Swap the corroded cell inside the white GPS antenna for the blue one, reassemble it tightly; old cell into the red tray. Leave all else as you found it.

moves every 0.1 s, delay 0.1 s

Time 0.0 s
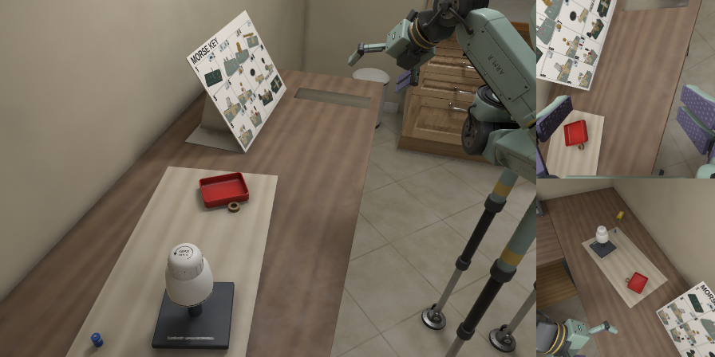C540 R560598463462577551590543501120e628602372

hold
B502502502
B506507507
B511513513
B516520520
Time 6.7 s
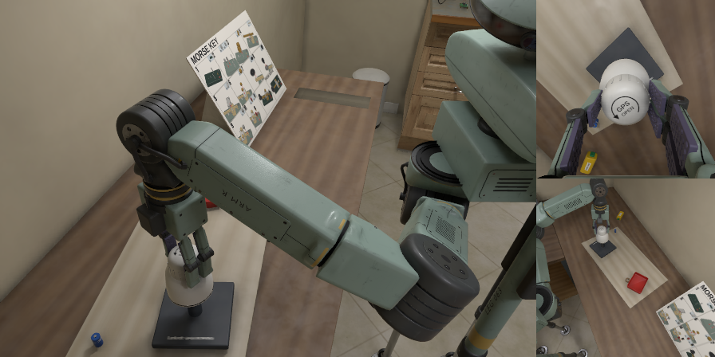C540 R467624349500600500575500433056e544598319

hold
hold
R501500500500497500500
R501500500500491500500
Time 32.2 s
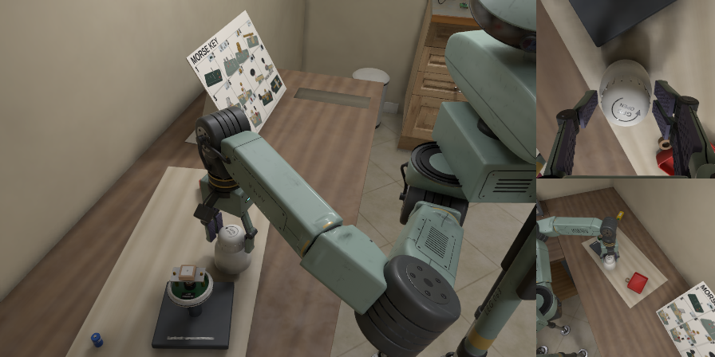C540 R482647382500600500413500549070e541606317

R500495500500502500500
R500488500500506500500
R500479500500510500500
R500471500500514500500
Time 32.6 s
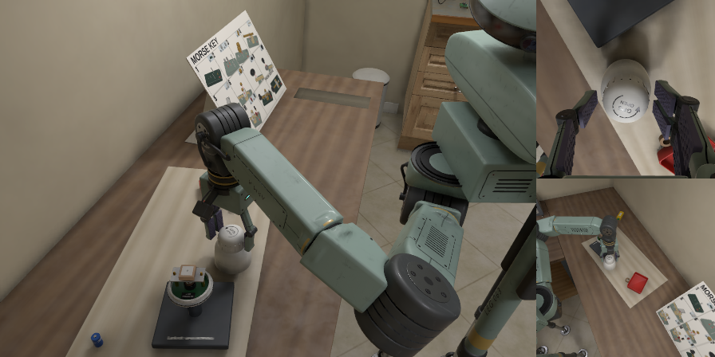C540 R482644382500600500415500552070e541605318

R500467499500517500500
R499466498500518500500e500484507
R497469494500518500500e503481507
R495474489500519500500
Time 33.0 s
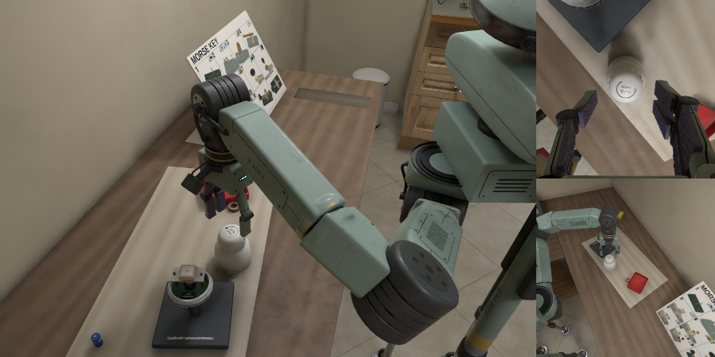C540 R481631382500600500429500571070e540600320

R492481482500519500500
R490490477500518500500e504497499
R488495473499518500500e508495498
R487498469499518500500e507499497
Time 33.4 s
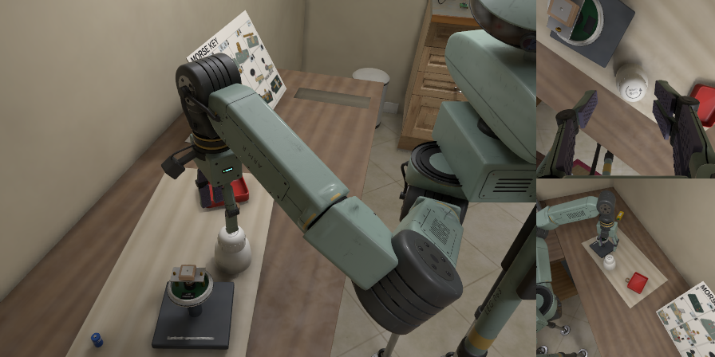C540 R478623375500600501452499588070e541597321

R485501467500519500500e508499497
R485502466500519500500e506500497
R486501467499518501500e502504497
R488501471499516501500e503499499
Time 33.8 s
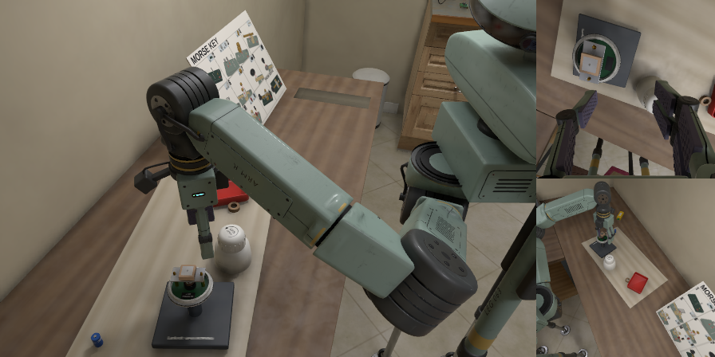C540 R472622361501600500478500598070e544597320

R490501477500513500500e505493501
R493500483500509500500
R495500490499505501500
hold
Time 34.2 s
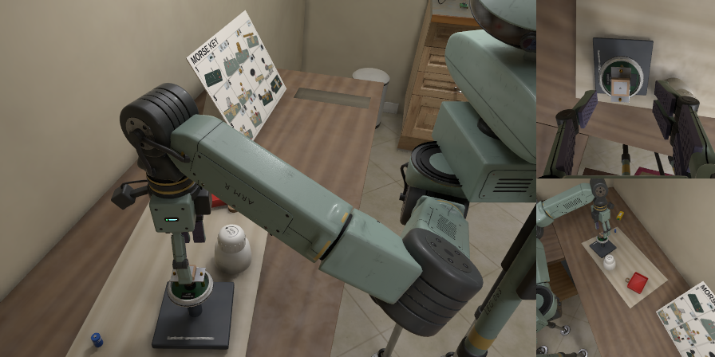C540 R468622350501600501498500600070e545596320

hold
R500500500500500500500
hold
hold
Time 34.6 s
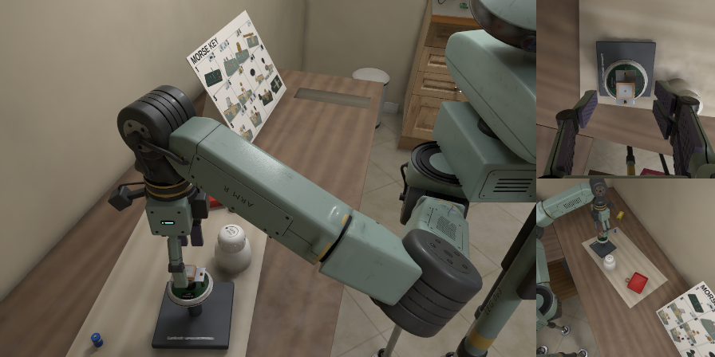C540 R467623349500600500500500600070e545596320

R500506500500500500467
R500511501500501500500
R500513500
R500512500
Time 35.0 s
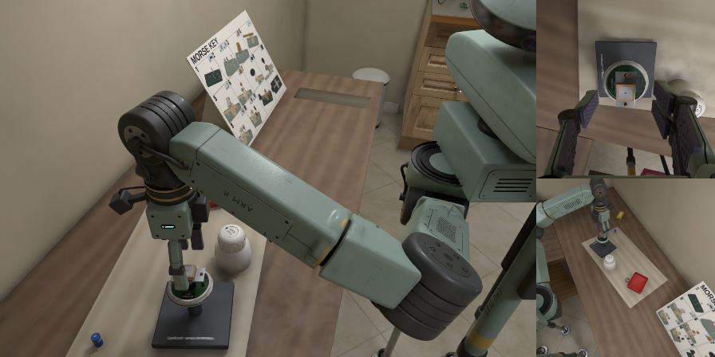C540 R467625349500600500500500600064e545598319

R501507500
hold
hold
hold
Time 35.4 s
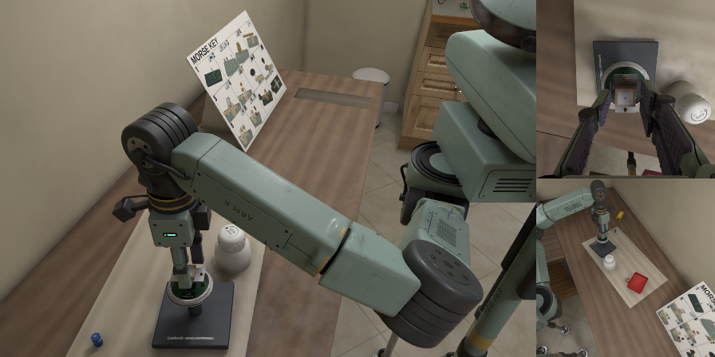C540 R467628349500600500500500600037e546599318

R500500500500501500479
hold
R500500500500500500500
hold
hold
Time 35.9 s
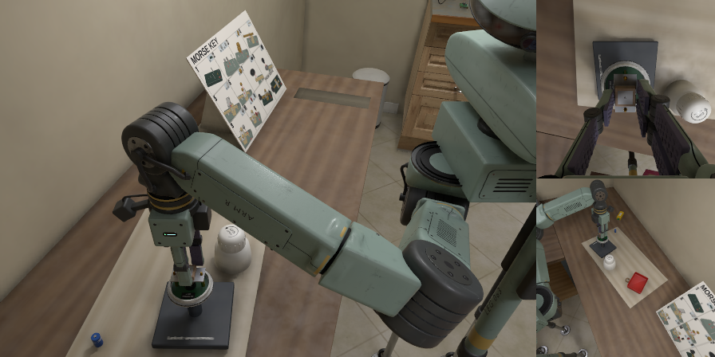C540 R467628349500600500501500600024e546599318

hold
R500499500
R500494500
R499489501
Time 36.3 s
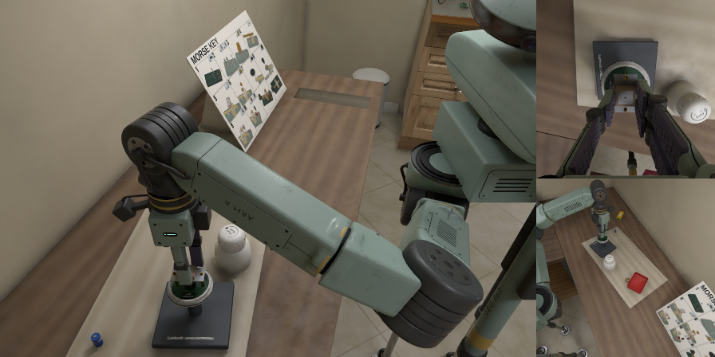C540 R467628349500600500501500600024e546599318

R496486508
R492487517
R486491530
R481497540
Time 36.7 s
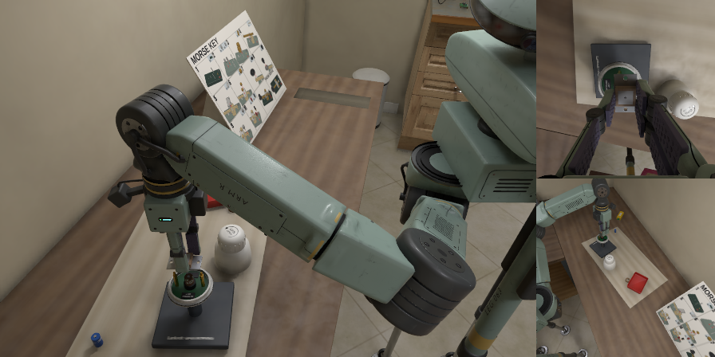C540 R466623353500600500501500600024e542596321

R478502546
R478506546
R481518541
R485532533
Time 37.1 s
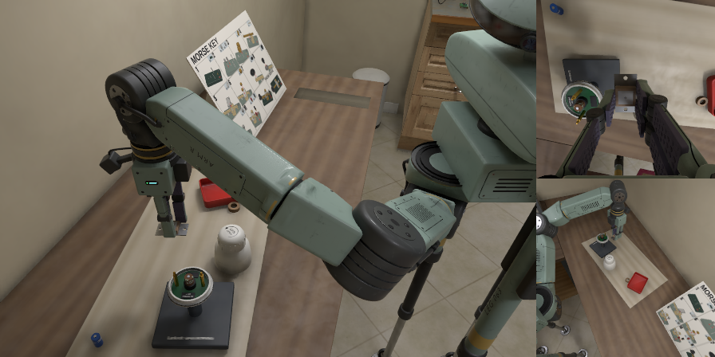C540 R457623372501600500501500600024e530594331

R491545520
R496549507
R499549501
R500544500
